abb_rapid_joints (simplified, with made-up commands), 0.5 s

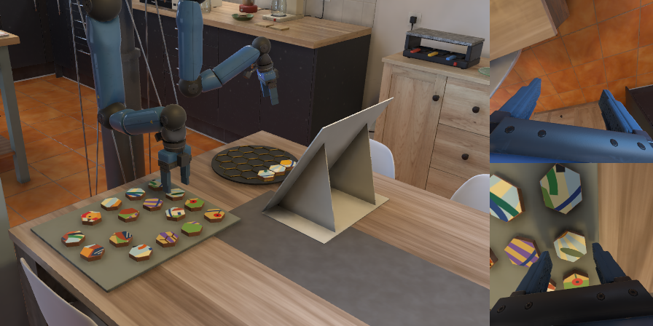R joints 7 -5 116 0 -111 -2, 390 -255 795, 0 0 -100, 10 100 0, 66. L joints 52 -9 132 0 -110 0, 276 466 864, 14 17 -97, -79 62 0, 94. Torso joints 640. Base. Camera 1376 -1329 1568, -51 75 -43, 82 57 3
T_ROB_R: MoveAbsJ [7.4,-5.5,116.3,0.2,-110.8,-1.7], v10, fine, tool0;
T_ROB_R: g_MoveTo 66.0;
T_ROB_L: MoveAbsJ [52.1,-8.7,131.7,0.1,-110.1,-0.1], v10, fine, tool0;
T_ROB_L: g_MoveTo 94.0;
Set_torso [640.0];
Set_base [0.0,0.0,0.0];

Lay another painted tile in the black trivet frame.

T_ROB_R: MoveAbsJ [7.5,-6.8,113.1,0.0,-106.0,-1.9], v60, fine, tool0;
T_ROB_R: g_MoveTo 46.0;
Set_base [-0.1,0.0,0.0];
